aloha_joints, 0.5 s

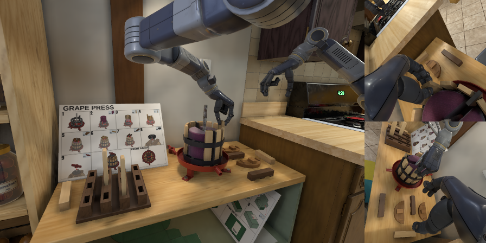R joints 67 56 -56 116 85 -98 -22, 387 -210 343, 0 0 -100, 50 87 0, 69, tips 15 4 124, 24 89 126, 6 88 125, -10 40 66, -21 39 59. L joints 21 80 -97 73 116 -61 -63, 465 -16 215, -2 2 -100, 26 96 1, 7, tips 16 -34 124, 24 -56 126, 7 -55 125, -10 -43 56, -22 -42 51. Torso joints 660. Base. Camera -131 421 383, 90 -38 -23, -38 -92 4
[0.367, 1.403, -1.701, 1.271, 2.028, -1.069, -1.104, 0.07, 0.016, -0.034, 0.124, 0.024, -0.056, 0.126, 0.007, -0.055, 0.125, -0.010, -0.043, 0.056, -0.022, -0.042, 0.051, 1.168, 0.985, -0.973, 2.031, 1.483, -1.713, -0.392, 0.72, 0.015, 0.004, 0.124, 0.024, 0.089, 0.126, 0.006, 0.088, 0.125, -0.010, 0.040, 0.066, -0.021, 0.039, 0.059, 0.660, 0.000, 0.000, 0.000]

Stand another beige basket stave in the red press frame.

[0.364, 1.356, -1.715, 1.250, 2.000, -1.048, -1.130, 0.00, 0.018, -0.054, 0.117, 0.022, -0.046, 0.121, 0.006, -0.047, 0.121, -0.010, -0.043, 0.056, -0.022, -0.042, 0.051, 1.168, 0.985, -0.974, 2.031, 1.482, -1.713, -0.392, 0.72, 0.015, 0.004, 0.124, 0.024, 0.089, 0.126, 0.006, 0.089, 0.125, -0.010, 0.040, 0.066, -0.021, 0.039, 0.060, 0.660, 0.000, 0.000, 0.000]
